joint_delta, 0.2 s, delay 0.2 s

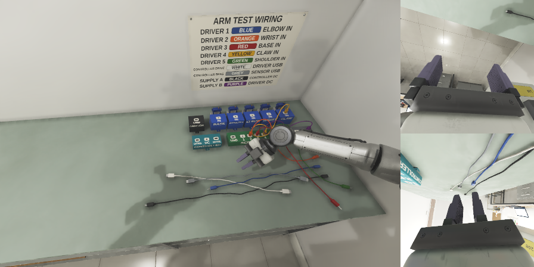R joints 82 58 -102 100 126 -52 86, 489 -228 918, -9 67 -73, -90 -36 -23, 22. L joints 159 76 -126 128 121 -106 52, 311 365 1218, 0 0 -100, 0 -100 0, 94. Torso joints 329. Base. Head -10 52. Camera 234 -13 1471, 61 -11 -79, -17 -98 0

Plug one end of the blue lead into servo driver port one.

R381515548537666609534500 B500500500 E500500
